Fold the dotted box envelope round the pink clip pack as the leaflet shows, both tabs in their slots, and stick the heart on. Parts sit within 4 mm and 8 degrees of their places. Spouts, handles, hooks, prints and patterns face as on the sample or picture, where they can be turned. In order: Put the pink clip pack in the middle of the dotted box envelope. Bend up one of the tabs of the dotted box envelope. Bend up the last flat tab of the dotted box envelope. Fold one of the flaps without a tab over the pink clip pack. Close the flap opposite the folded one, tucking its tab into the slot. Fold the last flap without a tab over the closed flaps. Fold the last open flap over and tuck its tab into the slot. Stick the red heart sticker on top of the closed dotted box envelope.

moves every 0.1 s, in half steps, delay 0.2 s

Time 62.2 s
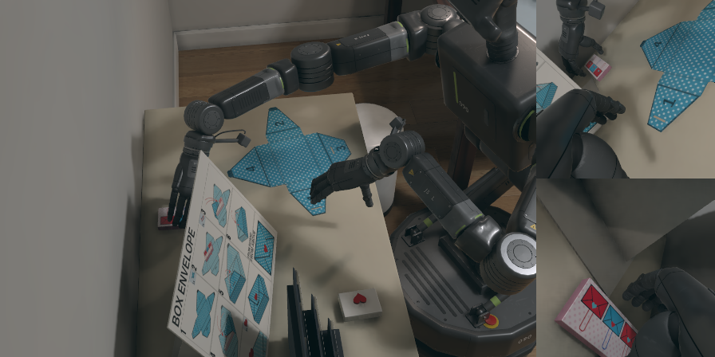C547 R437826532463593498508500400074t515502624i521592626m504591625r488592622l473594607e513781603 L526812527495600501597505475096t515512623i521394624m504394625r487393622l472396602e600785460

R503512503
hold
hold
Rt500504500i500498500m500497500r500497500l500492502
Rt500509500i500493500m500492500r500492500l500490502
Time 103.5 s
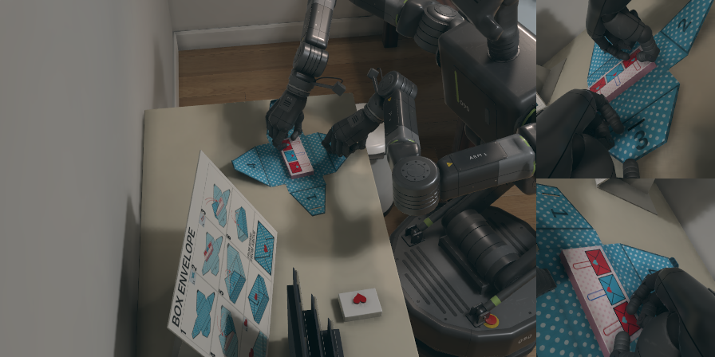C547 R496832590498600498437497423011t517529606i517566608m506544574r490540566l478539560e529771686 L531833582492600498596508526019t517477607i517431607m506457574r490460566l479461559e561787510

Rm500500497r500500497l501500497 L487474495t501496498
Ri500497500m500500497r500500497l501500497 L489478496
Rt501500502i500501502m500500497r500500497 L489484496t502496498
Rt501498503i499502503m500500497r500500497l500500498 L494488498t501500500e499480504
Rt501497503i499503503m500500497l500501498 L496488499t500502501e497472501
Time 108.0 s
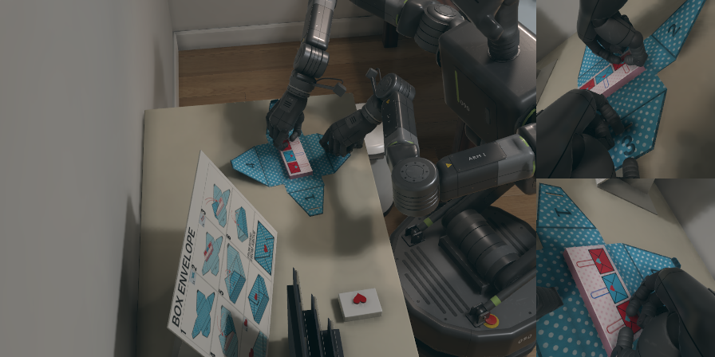C547 R496833590497600497437496423004t517533603i518562605m506543573r491541565l479539559e529772686 L529836586492600503596507525018t517476607i517431607m506457574r490460566l479461559e561788511

L494484498
L493478497t500498498
L491472496t500497498
L489470496
L488474493
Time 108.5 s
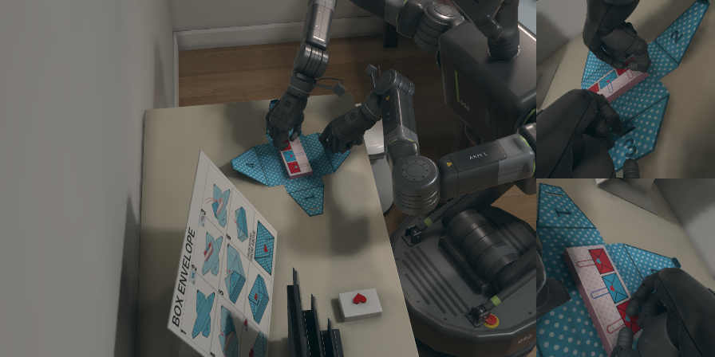C547 R496833590497600497437496423004t517533603i518562605m506543573r491541565l479539559e529772686 L529832586492600503597507525019t516477607i517431607m506457574r490460566l479461559e561787511

L487480495t501496498
L487486495
L487490495
L488492493t501496498
L497494497t501496499
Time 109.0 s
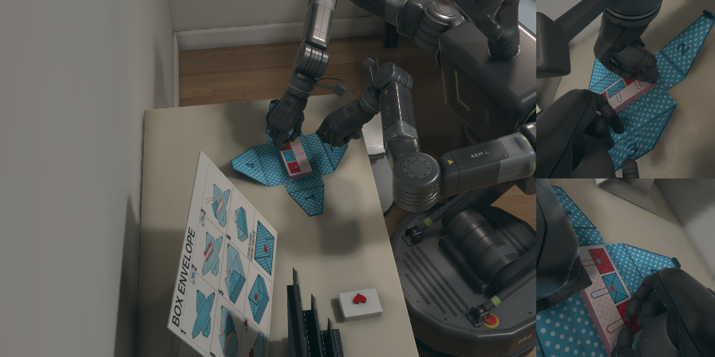C547 R496833590497600497437496423004t517533603i518562605m506543573r491541565l479539559e529772686 L527827585492600503597507525018t516477606i517431607m506457574r490460566l479461559e561784511

L509494499
L510496502
Lt500501501
Lt500502501
Lt500503501
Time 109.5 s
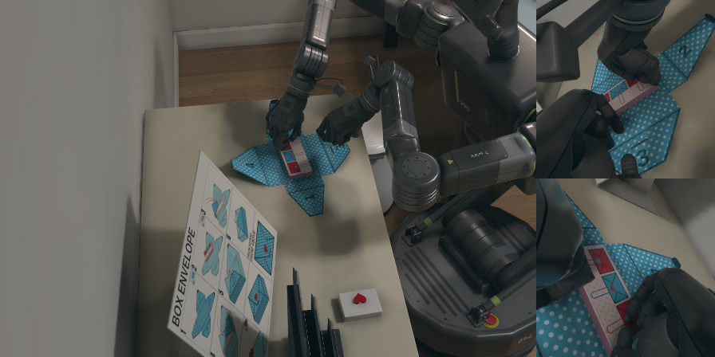C547 R496833590497600497437496423004t517533603i518562605m506543573r491541565l479539559e529772686 L527825585491600503596508525014t517473605i517431607m506457574r490460566l479461559e561784511

hold
L497500481t500495500i500505500e504492484
L491500451t500489500i501511500
L485502419498500499500t500496500i500501500
L480502398t501494497i501505497m500500498r500499498l500499498
L477502388497500497500t500502500i500503500m500500501r500499500l500499500
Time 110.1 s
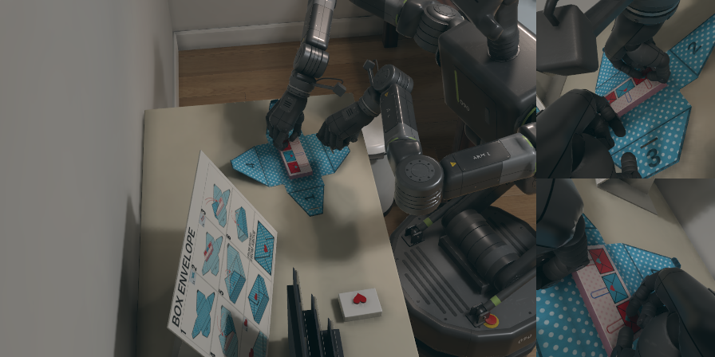C547 R496833590497600497437496423004t517533603i518562605m506543573r491541565l479539559e529771686 L526826580491600503596508525007t517469606i518438608m506457574r490460566l479461559e562783507

L477502384t500498501i500504501m500500501l500500501e550492406
L477504384497500497500i500503502r500500501e555490410
L476504381t500497501e560492414
L476504387496500499500t500497500i500502500
L476506392496500499500t500496497i501505497m500500499r500500499l501500499
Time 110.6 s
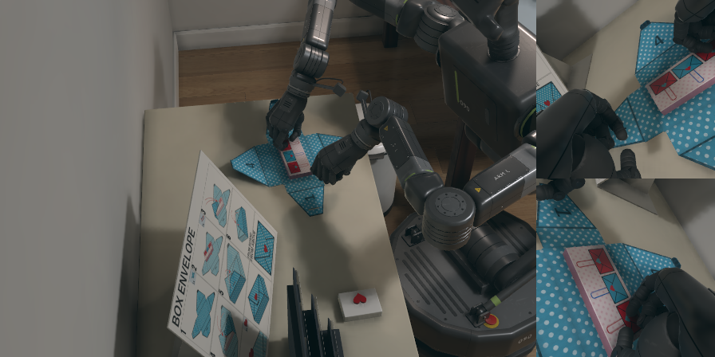C547 R496833590497600497437496423004t517533603i518562605m506543573r491541565l479539559e529772686 L521827552494600501597506525003t517467607i518441608m506457574r490459566l478461560e573782484

L476516413t501491494i502510494m500500497r500500497l501500497
L475534443t500501500i500501500m500499500r500501500l501500500
L478544470t500498500i500502500m500500499r500500499l500500499
L485540488t500503503i499495503m500500502r500500502l500500501
L494526500l500500501
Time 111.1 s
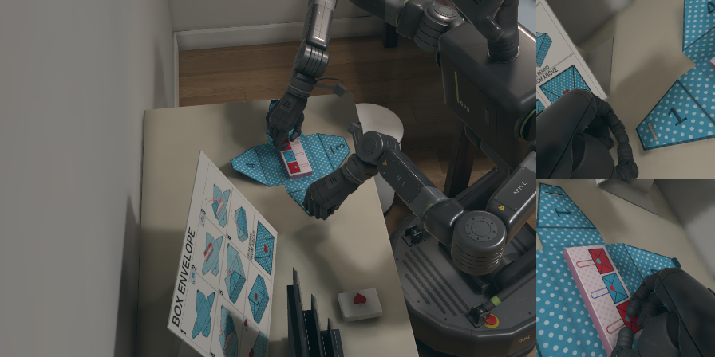C547 R496833590497600497437496423004t517533603i518562605m506543573r491541565l479539559e529772686 L515831530495600499597506525000t518462604i519446606m507456573r490460565l479461559e585784471

L497514507
L497504512
L497500512e491492507
Lt500501501e493492506
hold
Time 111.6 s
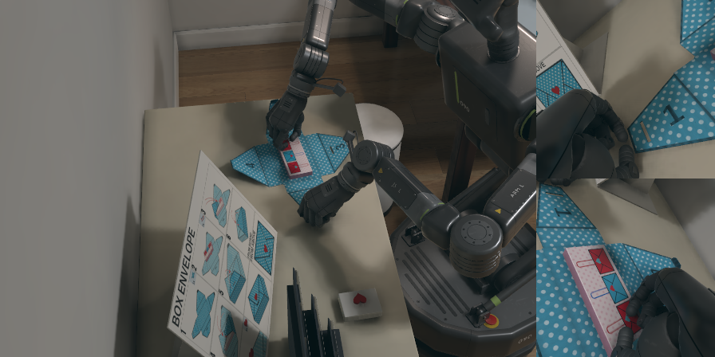C547 R496833590497600497437496423004t517533603i518562605m506543573r491541565l479539559e529772686 L513836531494600499597506525000t518463606i519443607m507457574r490460566l479461560e585787472

L500500504t501501501
hold
Lt501502501
Li500499501
hold
L500498504
L500492504
L500486504
L500482504t502502501
